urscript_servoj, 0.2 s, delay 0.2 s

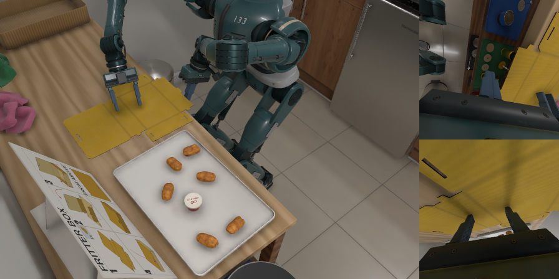R joints 105 31 -115 90 -56 41 -33, 535 -29 857, 15 58 -80, -97 25 0, 69. L joints 114 11 -114 133 -107 74 36, 322 25 819, 41 1 -91, 91 2 41, 0. Torso joints 262. Base. Camera 905 907 1777, -41 -52 -75, -80 60 1
servoj([1.8368, 0.5416, -2.0003, 1.5651, -0.9836, 0.7071, -0.5800]) # right
rq_move(94) # right
servoj([1.9863, 0.1844, -1.9830, 2.3223, -1.8596, 1.2858, 0.6342]) # left
rq_move(255) # left
set_torso([0.262])
set_base([0.000, 0.000, 0.0000])

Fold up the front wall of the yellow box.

servoj([1.8233, 0.5297, -2.0113, 1.5612, -0.9881, 0.7147, -0.5861]) # right
rq_move(93) # right
servoj([2.0484, 0.2833, -1.9594, 2.2511, -1.7670, 1.2514, 0.4237]) # left
set_torso([0.261])
